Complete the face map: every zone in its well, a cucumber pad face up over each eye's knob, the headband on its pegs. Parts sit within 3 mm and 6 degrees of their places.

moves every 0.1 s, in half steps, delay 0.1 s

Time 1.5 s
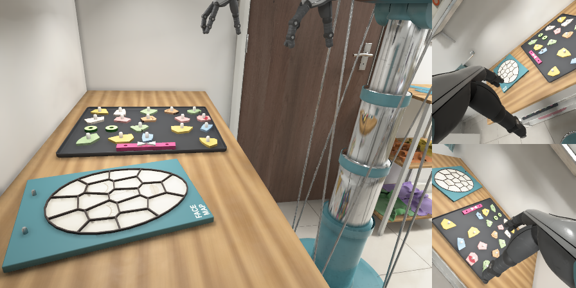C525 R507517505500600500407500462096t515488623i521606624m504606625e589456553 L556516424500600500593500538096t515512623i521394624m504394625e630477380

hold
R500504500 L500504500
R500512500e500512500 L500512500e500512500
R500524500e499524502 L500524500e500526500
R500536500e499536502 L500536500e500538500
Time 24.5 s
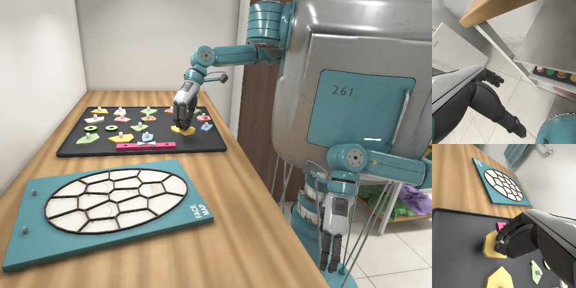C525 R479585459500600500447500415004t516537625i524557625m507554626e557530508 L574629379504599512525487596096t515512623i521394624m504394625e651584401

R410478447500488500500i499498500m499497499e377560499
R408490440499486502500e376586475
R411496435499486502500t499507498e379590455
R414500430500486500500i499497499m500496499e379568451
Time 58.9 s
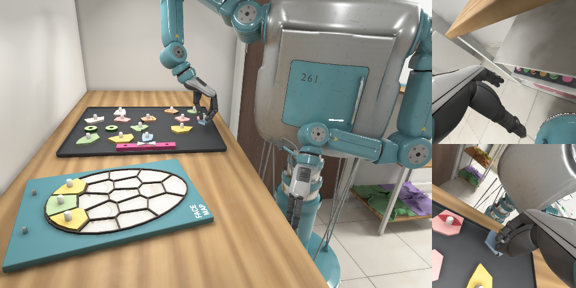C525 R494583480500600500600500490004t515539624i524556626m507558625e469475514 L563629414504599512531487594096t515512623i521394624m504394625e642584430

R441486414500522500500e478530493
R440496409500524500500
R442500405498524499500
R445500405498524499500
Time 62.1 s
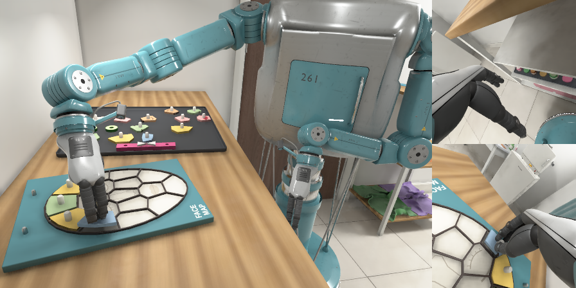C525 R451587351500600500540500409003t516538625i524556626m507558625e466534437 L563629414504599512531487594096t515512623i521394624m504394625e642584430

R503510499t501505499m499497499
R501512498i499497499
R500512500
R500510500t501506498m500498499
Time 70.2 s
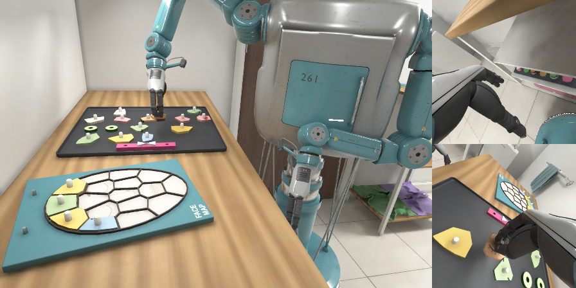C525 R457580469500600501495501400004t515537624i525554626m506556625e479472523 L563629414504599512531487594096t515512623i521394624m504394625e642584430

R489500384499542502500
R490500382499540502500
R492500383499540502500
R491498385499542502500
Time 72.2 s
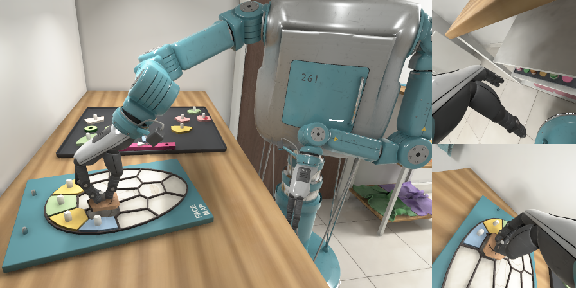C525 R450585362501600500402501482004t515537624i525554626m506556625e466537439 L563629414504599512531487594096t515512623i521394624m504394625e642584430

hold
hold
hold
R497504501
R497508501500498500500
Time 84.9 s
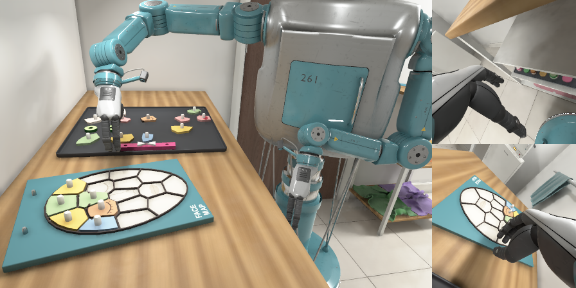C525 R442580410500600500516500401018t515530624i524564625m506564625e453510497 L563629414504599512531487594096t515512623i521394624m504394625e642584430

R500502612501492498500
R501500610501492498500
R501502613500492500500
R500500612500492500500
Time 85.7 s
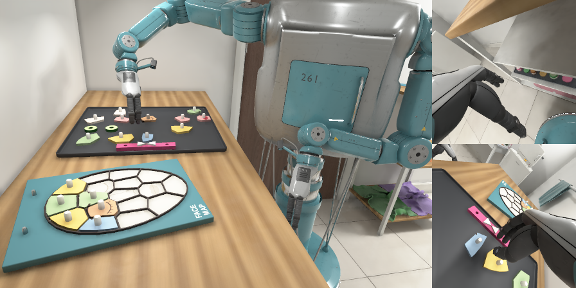C525 R443580457500600500527500404018t515530624i524564625m506564625e471500528 L563629414504599512531487594096t515512623i521394624m504394625e642584430

R500500612501492498500
R500500612501492498500
R499502609503490499500
R501504603502492501500
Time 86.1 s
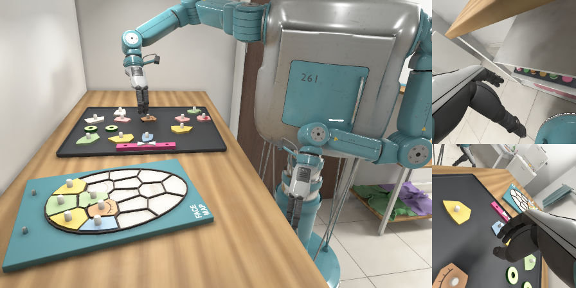C525 R443580480500600499532499405018t515530624i524564625m506564625e482501538 L563629414504599512531487594096t515512623i521394624m504394625e642584430

R500508593500494500500
R501514569501496498500
R499518542503496499500
R499512521
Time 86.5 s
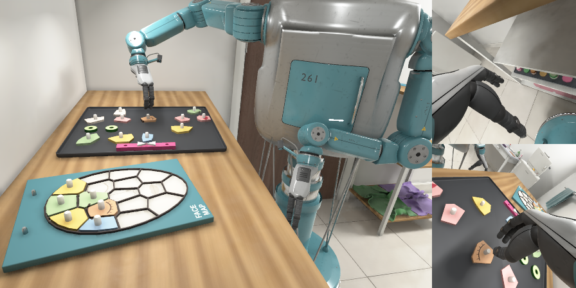C525 R443582497500600499536499407018t515530624i524564625m506564625e489503542 L563629414504599512531487594096t515512623i521394624m504394625e642584430

hold
R500500500500500500500
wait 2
R500500500
R500504500
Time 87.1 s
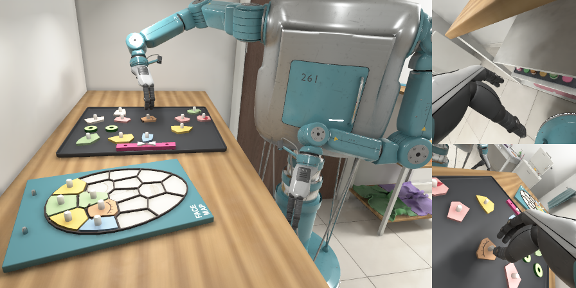C525 R443583499500600500537500407018t515530624i524564625m506564625e489504542 L563629414504599512531487594096t515512623i521394624m504394625e642584430

R500516500
R498530499
R498538499
R498536499t500502500i500498500m500498500
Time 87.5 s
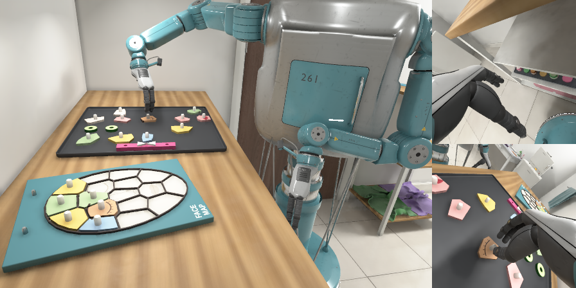C525 R443586499500600500537500407018t515530624i524564625m506564625e488505542 L563629414504599512531487594096t515512623i521394624m504394625e642584430

R500528500t500504500i500495500m500495500
R500520500t500504500
R500510500t500504500i500495500m500495500
Rt500504500i500495500m500495500
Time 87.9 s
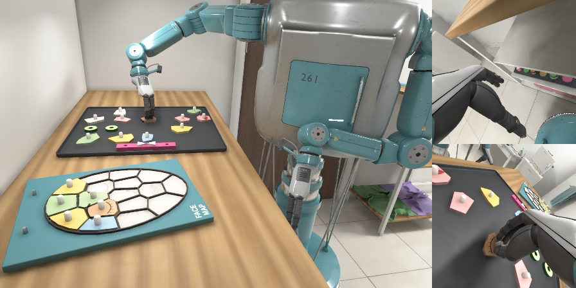C525 R443592499500600500537500407013t515533624i524561625m506561625e487509541 L563629414504599512531487594096t515512623i521394624m504394625e642584430

Ri500495500m500495500
Rt500504500i500495500m500495500
Rt500501500i500498500m500499500
Rt500505499i499498499m500498499
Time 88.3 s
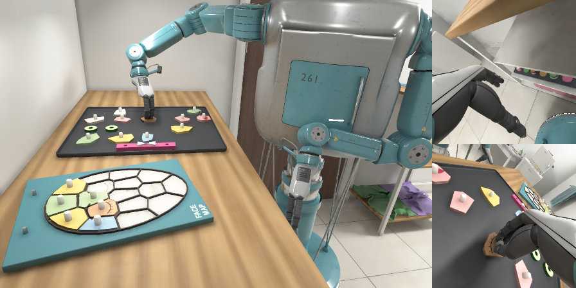C525 R443593499500600500537500407006t515535625i524555626m506555626e487509541 L563629414504599512531487594096t515512623i521394624m504394625e642584430

Rt500508497i499498498m500498498
R499494502
R500478500t500508498i499496499m500496498
R494458487i499495499
R487444465500502500500
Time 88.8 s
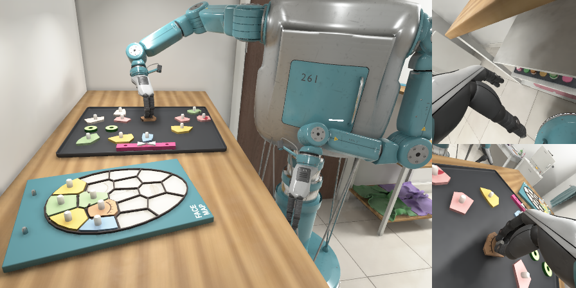C525 R443591499500600500537500407004t515536624i524555625m506555625e487508542 L563629414504599512531487594096t515512623i521394624m504394625e642584430

R477450440500504500500
R469466416500506500500
R467482400500506500500
R468494394500506500500
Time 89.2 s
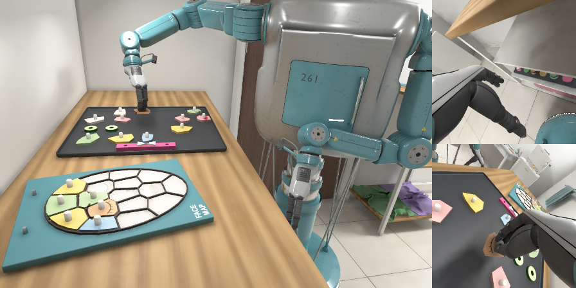C525 R438581487500600500534500406004t515536625i524555626m507555625e483504539 L563629414504599512531487594096t515512623i521394624m504394625e642584430

R473500394500508500500
R476500394499508502500
R479500392499506502500
R485498390497506501500
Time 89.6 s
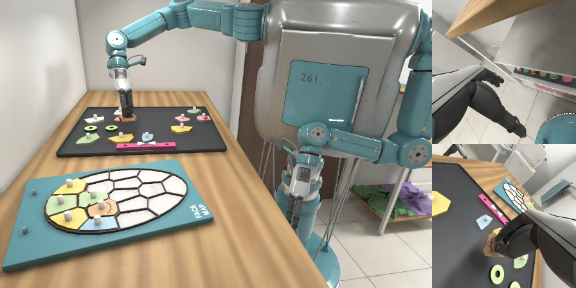C525 R432581465500600501530501404004t515536625i524555626m507555625e471505529 L563629414504599512531487594096t515512623i521394624m504394625e642584430

R489500391498508499500
R493500393500508500500
R497500391499508502500
R502498390499506502500
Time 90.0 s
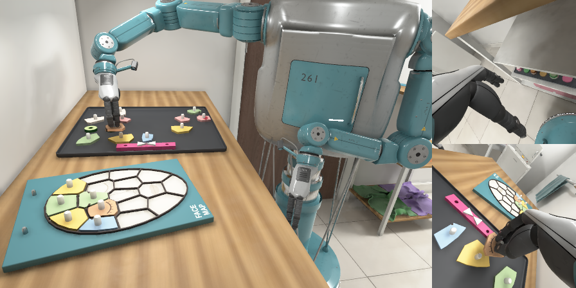C525 R430581442501600501525500403004t515536625i524555626m507555625e461506516 L563629414504599512531487594096t515512623i521394624m504394625e642584430

R508498391499506502500
R513500392500508500500
R515500391500508500500t501508498
R520500392499506502500
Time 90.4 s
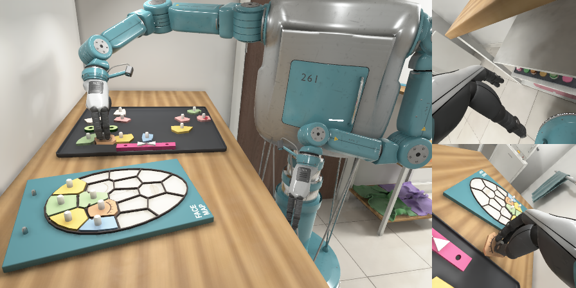C525 R431580419500600501520500402004t515536625i524555626m507555625e454509502 L563629414504599512531487594096t515512623i521394624m504394625e642584430

R523500394499506502500
R529500395500508500500
R531504401
R531512408497506501500
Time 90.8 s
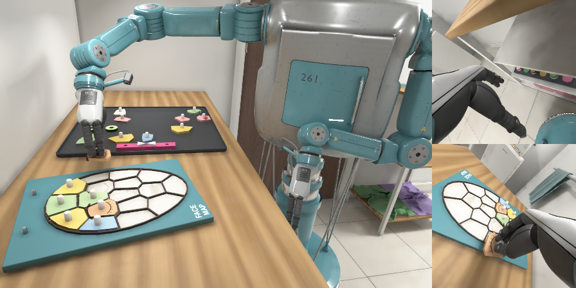C525 R436581397500600501515501401004t515536625i524555626m507555625e451513485 L563629414504599512531487594096t515512623i521394624m504394625e642584430

R525520428
R517528456499504502500
R509524479
hold
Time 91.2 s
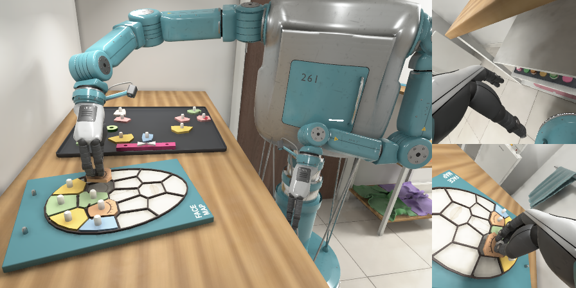C525 R440584382500600500512500401004t515536625i524555626m507555625e450517472 L563629414504599512531487594096t515512623i521394624m504394625e642584430

R500504500
hold
R500500500
hold
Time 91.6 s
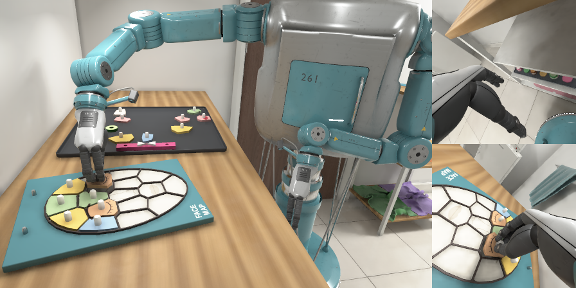C525 R441586381500600500512500401004t515536625i524555626m507555625e451517471 L563629414504599512531487594096t515512623i521394624m504394625e642584430

hold
hold
R500498500
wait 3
R500502500
R500508500
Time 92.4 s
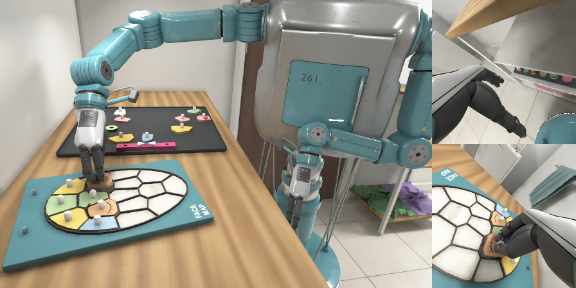C525 R441586381500600500512500401004t515536625i524555626m507555625e451517471 L563629414504599512531487594096t515512623i521394624m504394625e642584430

R500512500
R500512500
R500512500
R500512500501502498500
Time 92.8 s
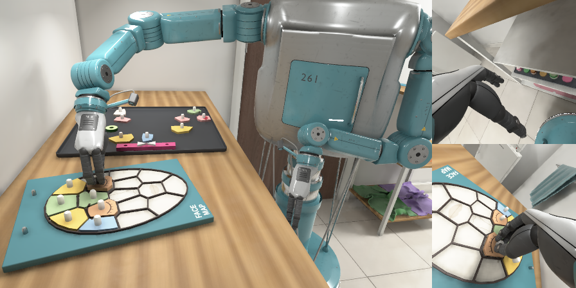C525 R441588381500600500512500401004t515536625i524555626m507555625e451518471 L563629414504599512531487594096t515512623i521394624m504394625e642584430

R500510500t502508498i499496499
R500504500500500500500
hold
hold
